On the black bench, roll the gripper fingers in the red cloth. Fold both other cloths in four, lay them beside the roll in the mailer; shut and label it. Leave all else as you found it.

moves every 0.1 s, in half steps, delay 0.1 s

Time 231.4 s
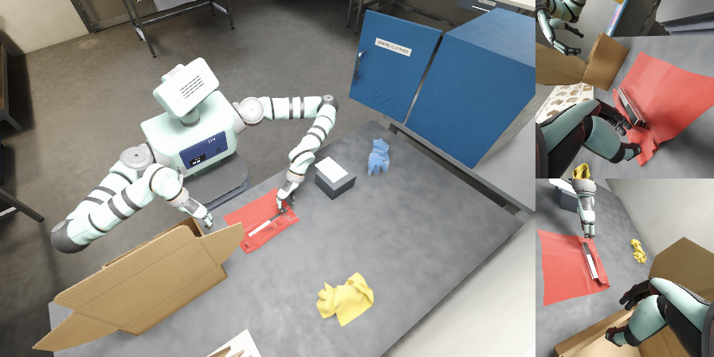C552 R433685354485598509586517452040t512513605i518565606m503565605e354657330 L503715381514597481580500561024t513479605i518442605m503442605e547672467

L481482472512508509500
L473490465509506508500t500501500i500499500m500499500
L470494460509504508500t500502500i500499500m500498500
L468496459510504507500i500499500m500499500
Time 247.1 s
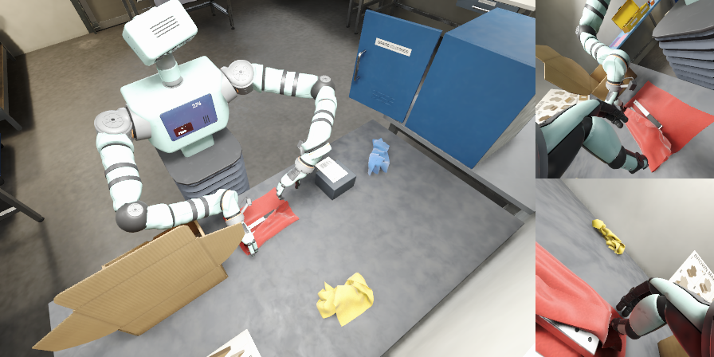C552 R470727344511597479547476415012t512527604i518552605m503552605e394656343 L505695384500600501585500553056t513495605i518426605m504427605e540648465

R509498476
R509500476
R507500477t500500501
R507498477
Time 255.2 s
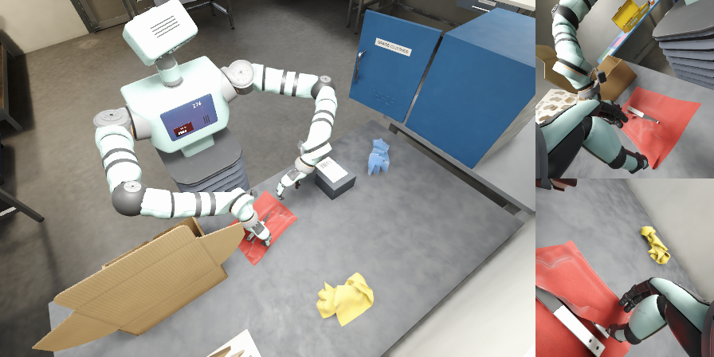C552 R478719351480596517574527439030t513518604i518561605m503560605e403637345 L505695384500600501585500553056t513495605i518426605m504427605e540648465

R498520501
R490512507
R486504511
R483498513e499492498
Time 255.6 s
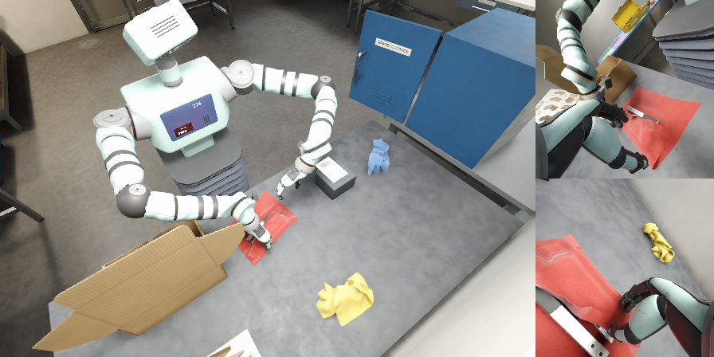C552 R477722352480597517574526438030t513518604i518561605m503560605e403639345 L505695384500600501585500553056t513495605i518426605m504427605e540648465

R481494515
R479494516
R479496516
R481500515
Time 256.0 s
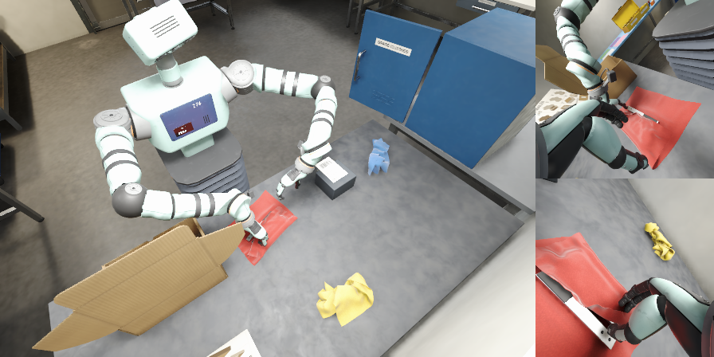C552 R473722355480597517574526438030t513518604i518561605m503560605e401637344 L505695384500600501585500553056t513495605i518426605m504427605e540648465

R480502513
R479502516
R479502516
R478500517
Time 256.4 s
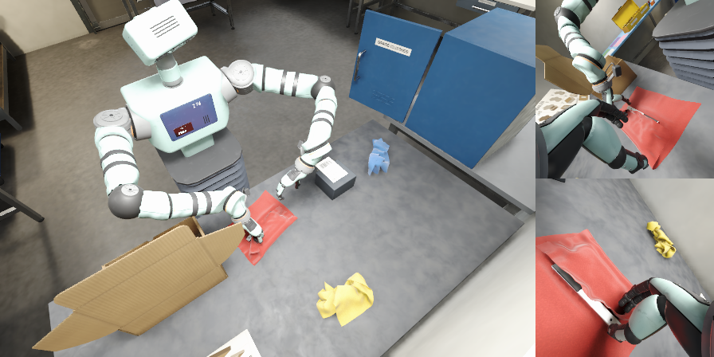C552 R469723358480597517574526438030t513518604i518561605m503560605e399637343 L505695384500600501585500553056t513495605i518426605m504427605e540648465

R476498518
R476498518
R478496517t500499500m500501500
R481492517
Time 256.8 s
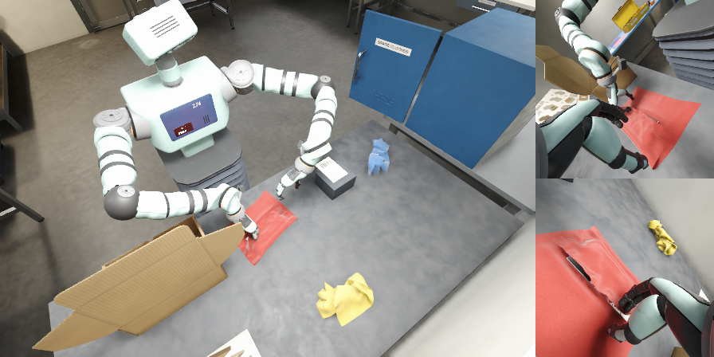C552 R464723362480597516574526438030t513518604i518561605m503560605e397636342 L505695384500600501585500553056t513495605i518426605m504427605e540648465

R481486515t500497500i500503500m500503500
R484474512t500496500m500503500
R487464510m500503500
R495466506500500500500t500495500i500504500m500504500
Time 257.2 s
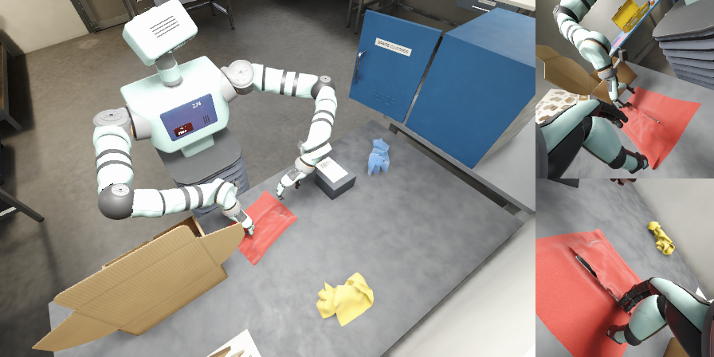C552 R461718365480597516574526438036t512515604i518564605m503564605e395632341 L505695384500600501585500553056t513495605i518426605m504427605e540648465

R501474502499500498500t500497500i499503500
R506484498496500495500t500495500i499505500m500505500
R509490496495500494500t500498500i500502500m500502500
R509492496495500494500t500494500i500506500m500506500
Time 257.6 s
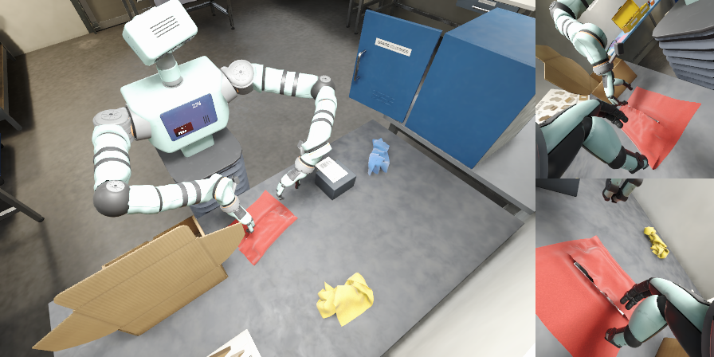C552 R463715364483598514575522438045t512511604i517568605m503568605e395630341 L505695384500600501585500553056t513495605i518426605m504427605e540648465

R511492494494500495500t500498500i500502500m500502500
R511494494494500495500t500493500i500507500m500507500
R512494493495500494500t500498500i500501500m500501500
R511492494495500494500t501493500i500506500m500506500
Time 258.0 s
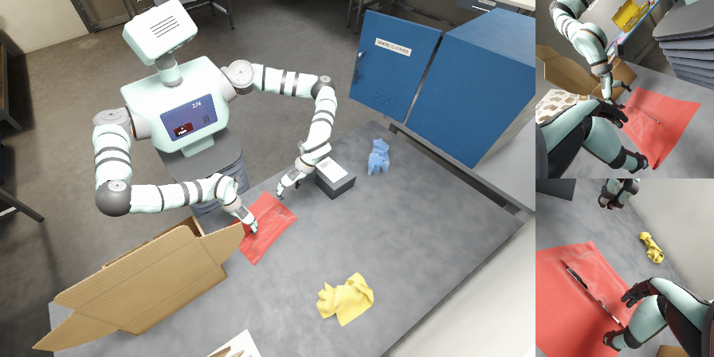C552 R466714363487599511576517437053t512506604i518573605m503573605e396630341 L505695384500600501585500553056t513495605i518426605m504427605e540648465

R511492494495500494500t501498500i500501500m500501500
R512494496495500494500t500493500i500507500m500507500
R512494496495500494500t500499500i500502500m500502500
R514492495495500494500t500494500i500507500m500507500
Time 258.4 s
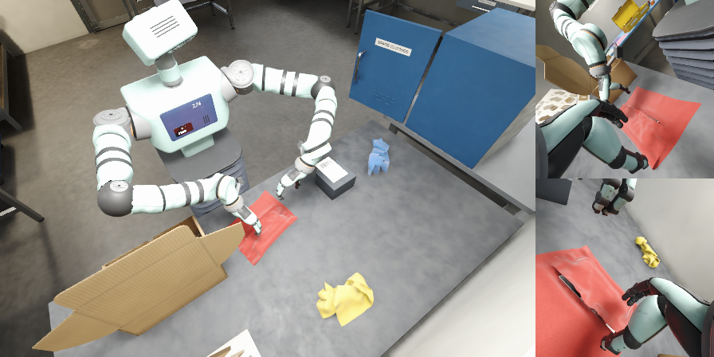C552 R469713361491599507576511436065t513501604i518578605m503578605e397631342 L505695384500600501585500553056t513495605i518426605m504427605e540648465

R512492493494500492500t500498500i500502500m500502500
R511494494495500494500t500493500i500507500m500507500
R511494494495500494500t500498500i500502500m500502500
R511494494495500494500t500493499i500504500m500507500e507500502
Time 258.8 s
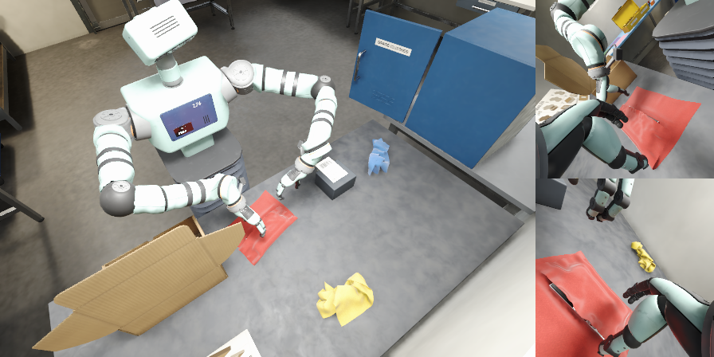C552 R473712360496600503577505436076t512495604i518584605m503583605e397632342 L505695384500600501585500553056t513495605i518426605m504427605e540648465

R509494496495500494500t500497500m500503500
R508494497496500495500t500494499i500505499m501506500
R503494498498500497500
hold
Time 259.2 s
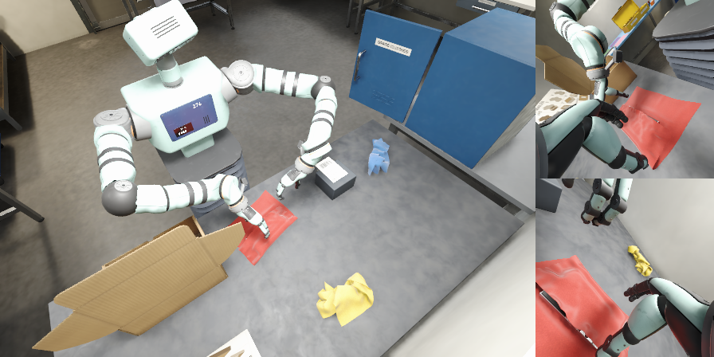C552 R475711358500600500577500436081t512490604i518588605m504589606e398632342 L505695384500600501585500553056t513495605i518426605m504427605e540648465

Rm500501500
hold
R498498501
hold
R495498504500496500500t500501500
R492498506500490500500t500502501i500499501m500498500
R489498509500480500500t500507502i500495502m500496500
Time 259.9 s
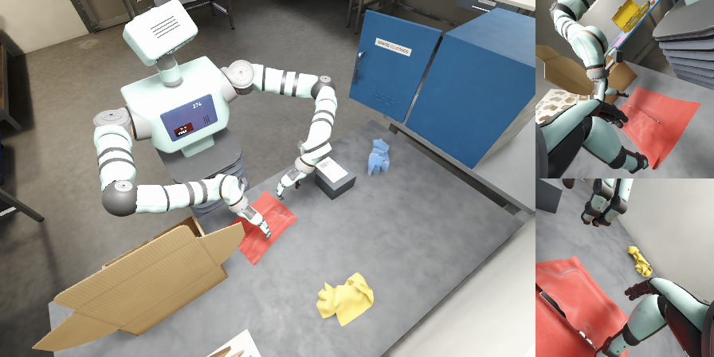C552 R475711359500600500578500438081t512490603i518589604m504590606e398632342 L505695384500600501585500553056t513495605i518426605m504427605e540648465

R484498509500472500500t500502501i500498501m500498500
R481498512500468500500m500498500
R483500513500468500500t500501500i500499500m500498500
R484500515502466499500t500504501m500499500
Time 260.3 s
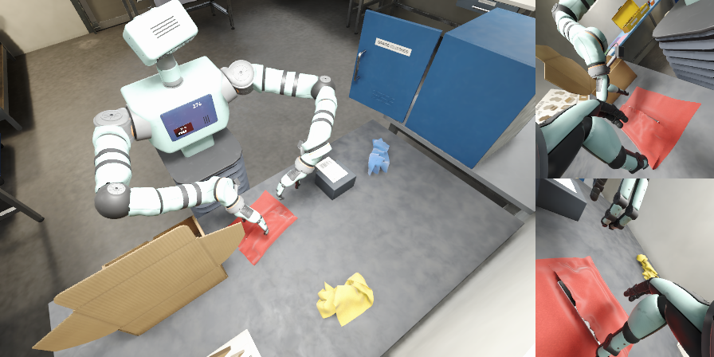C552 R472712361500600500590500456081t513493604i518586605m504587606e393632340 L505695384500600501585500553056t513495605i518426605m504427605e540648465

R483500513502466499500t500510502i500495501m500498500e481490495
R483500513500466500500t500501500i500500499m500497500
R483498513500466500500t500505501i500502500m500498500
R484500515500468500500t500497499i500507498
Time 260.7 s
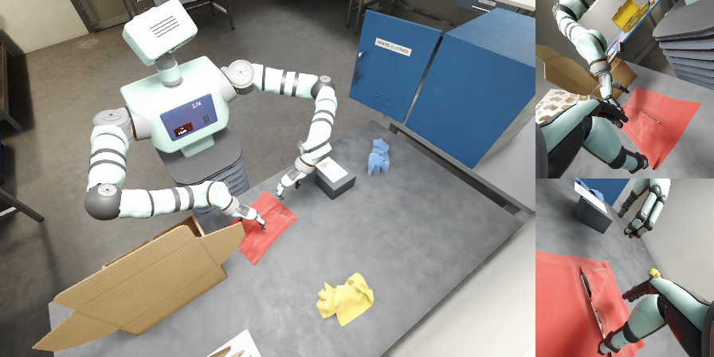C552 R469712364500600500598500481070t513499606i518579607m504584605e389630339 L505695384500600501585500553056t513495605i518426605m504427605e540648465

R483500513500468500500t500501499i500503498m500496500
R483500513501466502500t500500499i500500499
R484500515501466502500t500502500i500497500m500495500
R484500515500466500500t500501500i500497500m499500500
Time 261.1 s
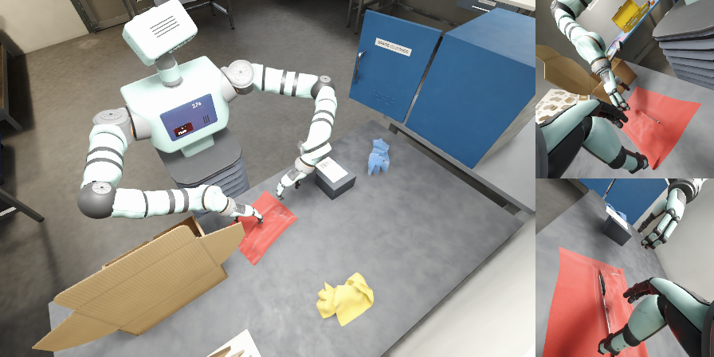C552 R465713367500600500600500507069t513499605i518582605m504580605e388626339 L505695384500600501585500553056t513495605i518426605m504427605e540648465

R484500515500466500500t500507501i500495501m500498500
R484500515501466502500t500500499i500499500m500498500
R483500513501466502500t500502500i500497500m500496500
R483500513500468500500t500501499
